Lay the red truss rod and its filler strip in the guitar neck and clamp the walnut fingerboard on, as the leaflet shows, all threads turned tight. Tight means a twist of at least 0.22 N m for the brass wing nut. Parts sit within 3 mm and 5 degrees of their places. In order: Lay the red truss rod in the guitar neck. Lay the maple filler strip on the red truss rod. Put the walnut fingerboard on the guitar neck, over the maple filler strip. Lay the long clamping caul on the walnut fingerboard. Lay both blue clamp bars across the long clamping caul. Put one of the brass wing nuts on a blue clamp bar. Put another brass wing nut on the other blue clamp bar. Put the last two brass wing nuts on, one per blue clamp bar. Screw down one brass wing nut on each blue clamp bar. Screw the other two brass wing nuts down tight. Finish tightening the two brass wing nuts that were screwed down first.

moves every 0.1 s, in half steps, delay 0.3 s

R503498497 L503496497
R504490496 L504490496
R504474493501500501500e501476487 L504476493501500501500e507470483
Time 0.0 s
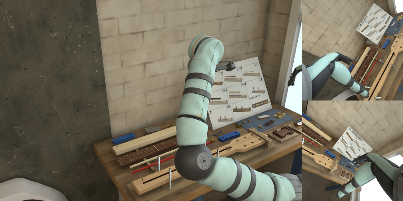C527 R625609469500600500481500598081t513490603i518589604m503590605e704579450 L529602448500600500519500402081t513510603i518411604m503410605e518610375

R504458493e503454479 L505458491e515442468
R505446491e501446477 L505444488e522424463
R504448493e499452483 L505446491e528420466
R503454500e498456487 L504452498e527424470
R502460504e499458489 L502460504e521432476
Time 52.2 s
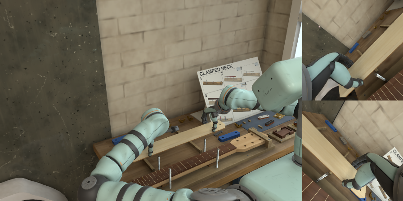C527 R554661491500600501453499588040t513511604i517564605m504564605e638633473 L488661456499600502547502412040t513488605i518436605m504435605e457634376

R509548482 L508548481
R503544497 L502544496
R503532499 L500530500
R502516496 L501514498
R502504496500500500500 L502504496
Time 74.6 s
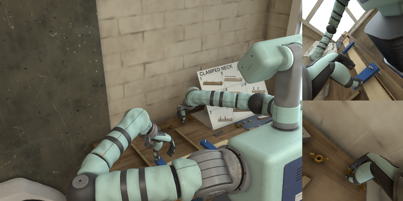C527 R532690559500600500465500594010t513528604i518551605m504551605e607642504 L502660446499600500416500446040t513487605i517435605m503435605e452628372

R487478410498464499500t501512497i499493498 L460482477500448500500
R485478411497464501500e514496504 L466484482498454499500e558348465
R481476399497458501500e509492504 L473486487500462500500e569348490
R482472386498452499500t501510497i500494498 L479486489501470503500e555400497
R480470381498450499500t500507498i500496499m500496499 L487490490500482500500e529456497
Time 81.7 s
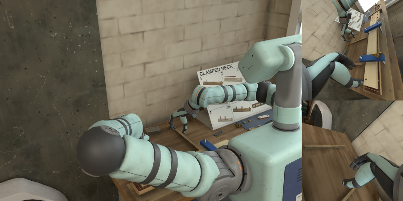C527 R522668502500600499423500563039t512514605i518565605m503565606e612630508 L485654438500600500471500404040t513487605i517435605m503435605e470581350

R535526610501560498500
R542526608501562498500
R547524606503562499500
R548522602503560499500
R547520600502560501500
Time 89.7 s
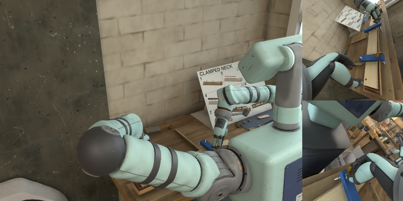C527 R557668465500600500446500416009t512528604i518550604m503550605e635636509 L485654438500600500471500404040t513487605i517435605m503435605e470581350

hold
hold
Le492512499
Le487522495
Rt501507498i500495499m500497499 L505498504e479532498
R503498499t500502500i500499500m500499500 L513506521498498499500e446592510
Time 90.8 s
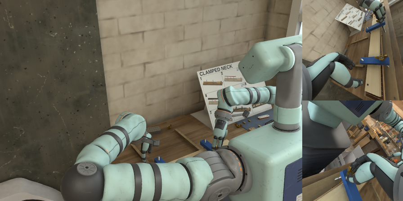C527 R557668465500600500446500416012t512526604i518551604m503551605e635636509 L488657447501600500477500403040t513487605i517435605m503435605e454615357

R504474500t500488500i500513501m500512500 L539526614502482501500
R506454502500504500500t501490500i500510501 L536526610502480501500
R515458526500526500500 L535526610502480501500
R530474554500548500500i500502500 L535528610501482503500
R541488569500560500500 L535528610501482503500
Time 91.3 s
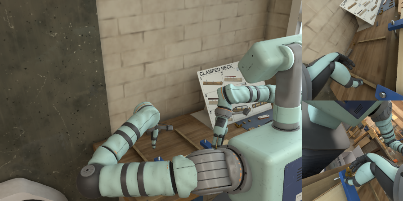C527 R557665465500600500446500416030t512518605i518561605m503561605e634635509 L496664476501600499493499400040t513487605i517435605m503435605e453635389

R543496574500564500500t500499500 L536528610502480501500
R543504574500566500500 L534528612504480502500
R543510574500566500500 L530530610504482502500
R543516574500566500500 L528530609502482501500
R543522574503566499500 L528528609502480501500
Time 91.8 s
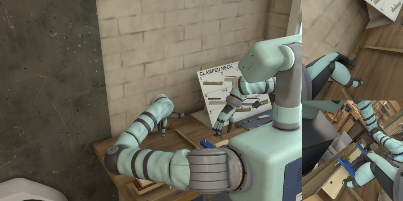C527 R567661484500600499409500459038t513514605i518565605m503565605e659626505 L506673511501600499514499401040t513487605i517435605m503435605e471643425

R544524572503566499500 L529526607504480502500
R545526573500566500500 L528526600504482502500
R545528575500566500500 L518528572504488502500
R545528575503566499500 L507528540504494502500
R543528574503566499500 L498518516504496502500
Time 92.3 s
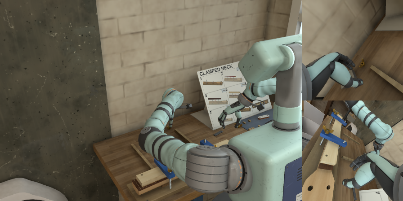C527 R579668506500600499402500522038t513514605i518565605m503565605e676621496 L514682541501600498532498405040t513487605i517435605m503435605e500639448

R540528575503566499500 L494504504
R540530575501566498500 L496500498
R542532576501566498500
R540530575503564499500
R538530570503560499500
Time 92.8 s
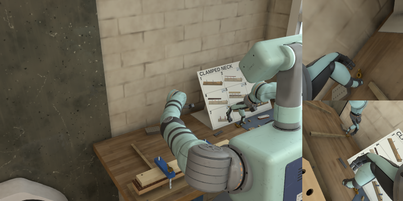C527 R592676527500600499434500575038t513514605i518565605m503565605e679622493 L516687547500600500535500406040t513487605i517435605m503435605e512637452

R528532548501544498500
R513532525501524498500
R504520510503512499500
R499508502
R499500497
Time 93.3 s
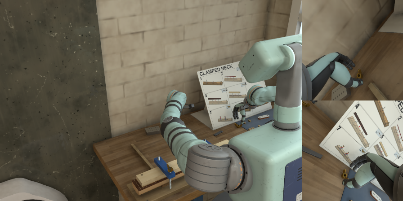C527 R601686544500600500475500597038t513514605i518565605m503565605e676628495 L516687548500600500535500406040t513487605i517435605m503435605e512637452

R500498496500500500500
hold
R499496497
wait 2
R497496497 L499494493
L498494490
R498494495
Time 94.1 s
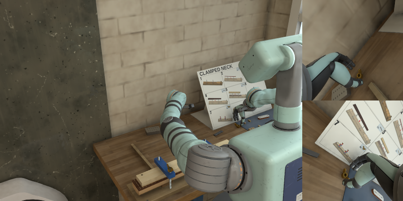C527 R601687544500600500477500597038t513514605i518565605m503565605e676629495 L516687548500600500535500406040t513487605i517435605m503435605e512637452

L499496493
R499496497
hold
hold
hold
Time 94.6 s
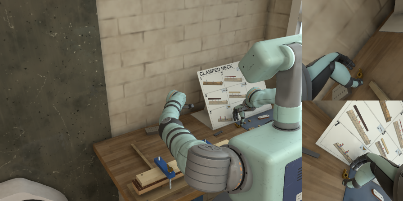C527 R601687544500600500477500597038t513514605i518565605m503565605e676629495 L515687547500600500535500406040t513487605i517435605m503435605e510637451

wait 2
R499512497t500504500i500497500m500497500 L500512496t500496500i500503501m500503500
R500526500t500509500i500491500m500491500 L499526497t500490500i500508501m500509500
R502526501t500512500i500488500m500488500 L499526497t500487500i500511500m500512500
R501520498t500511500i500489500m500489500 L500518496t500488500i500512500m500512500
Rt500504499i500497499m500499499 L500508494t500496499i500505499m501502499
R500500496t501508498i499495498m500498499 L499500493t500499500i500502500m500502500
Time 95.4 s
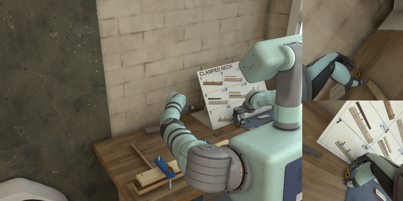C527 R601691544500600500477500597028t513519605i518559605m503559605e675632495 L515691547500600500535500406029t513481605i517440606m503440605e513638452

Rt501513495i499492497m500496498 Lt500498499i500502499m500501500
Rt501513496 Lt500493498i500506498m500504499
Rt501508498m501497500 Lt501488496i500509497m500505498
Lt501487496i500508498
Rt501508498
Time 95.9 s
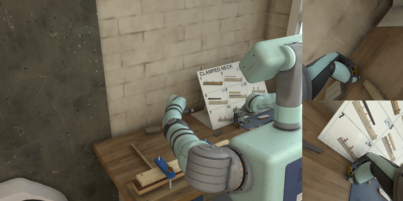C527 R601693544500600500477500597011t513529603i517551604m503552604e675633495 L515693547500600500535500406014t513474604i517447605m503447605e514639452

hold
Lm501504499
hold
Rt501510497m500497499
hold
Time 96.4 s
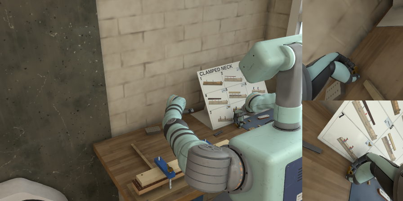C527 R601693544500600500477500597010t513529604i517551604m504551605e675633495 L515693547500600500535500406009t513472604i518451605m503449605e514639452

R497494497i500493498 L500494494
R491478490500494500500 L498480484500506500500
R481460477500484500500 L495462470500516500500
R460454451500466500500 L489458439501532498500t501490497
R441456428500448500500 L482462408501548498500t501490497m500505498e372530434
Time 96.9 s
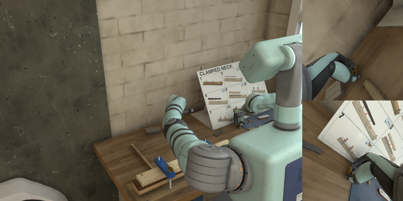C527 R601693544500600500476500597010t513529604i518551605m504551605e675632495 L516693547500600500534500406009t513471604i518451605m504449605e510640451

R431456417500440500500 L479464389500558500500
R426456413500436500500 L479462385498564499500t501489497i499506498m500506498
R425456410500434500500 L479462385498566499500t501490497
R425456410498434499500 L480462386498564499500
R425456410497434501500 L479462385496564498500t501492498i500504499m500504499
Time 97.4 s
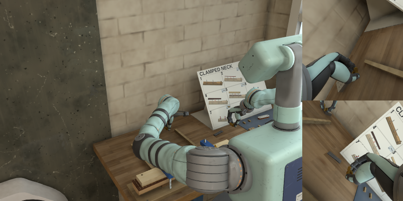C527 R587681528500600500438500579009t513529604i518551605m504551605e674628497 L511683526499600501495501400008t513471604i518452604m503448605e478646432

R423456409499436502500 L479462385496566498500t501494498i500502499
R423458409499436502500 L479462385496566498500t500495499m500503499
R423460409498434499500 L478462387496566498500t500497499i500501500
R427460411498436499500 L478462387498566499500t499498499i500501500m500502498
R431464417499442502500 L480462386498564499500t499498499i500500501
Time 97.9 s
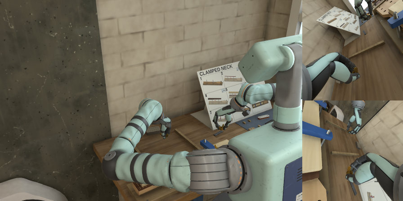C527 R566670504500600501404500528009t513529604i518551605m504551605e660628505 L506673495499600501438500422008t514471604i518452605m503449606e461643410

R448482437499456502500t502510497m500496498 L481462388496562498500t499499500m501502499
R470504462499472502500 L482466397496560498500t500496499i500501499m501503499
R488508482499486502500 L488484424498546499500t500494498i500503498
R497504492 L495502455498528499500t500494499i500502499
L498506478496514498500t500494499m500504499
